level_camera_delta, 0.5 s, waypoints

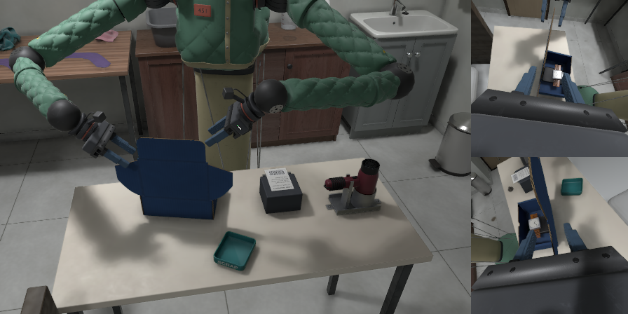R -314 724 976, 77 64 -6, -8 1 -100, 56. L -64 644 969, -76 64 7, 9 0 100, 51. Base. Camera 964, 0 60 80, 100 0 0

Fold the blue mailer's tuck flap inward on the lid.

R533535498499501501467 L463525508 B500500500
